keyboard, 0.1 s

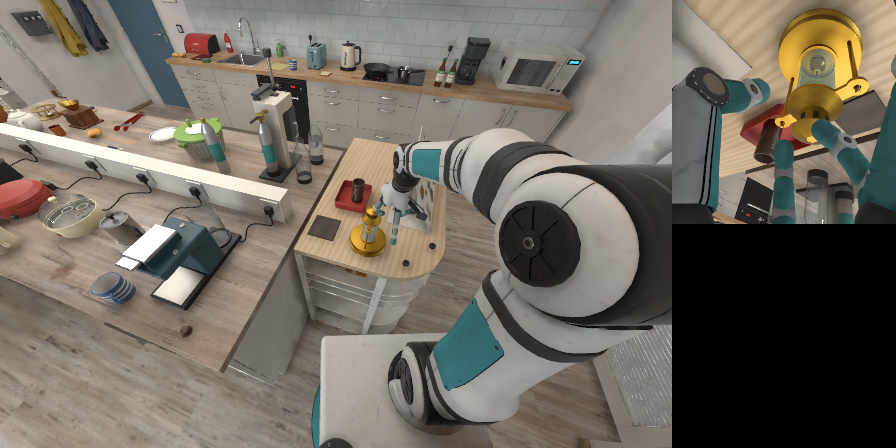R 189 542 521, 4 96 26, -92 -7 40, 48, tips 0 -31 147, 113 -37 129, 19 26 147, -19 26 147, -112 -37 129. Base. Camera 777, 0 76 65, 100 0 0

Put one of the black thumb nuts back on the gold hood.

> d14 f6 s7 i3 q1 l1 x10
